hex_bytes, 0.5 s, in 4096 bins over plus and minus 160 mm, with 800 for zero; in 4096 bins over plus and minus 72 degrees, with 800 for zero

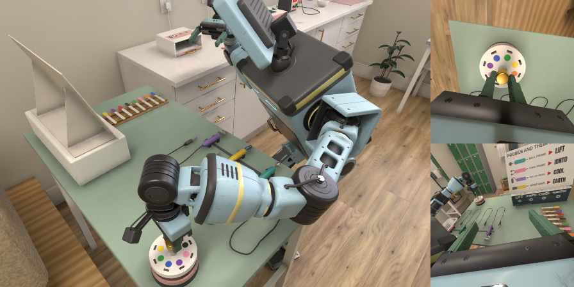R -43 386 1106, -45 29 -85, -88 5 48, 110. L -97 581 354, 1 100 1, -63 0 78, 27. Base. Camera 685, 0 63 77, 100 0 0

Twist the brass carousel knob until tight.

8008008008008008000008027FE8038057FAE30FED800800800
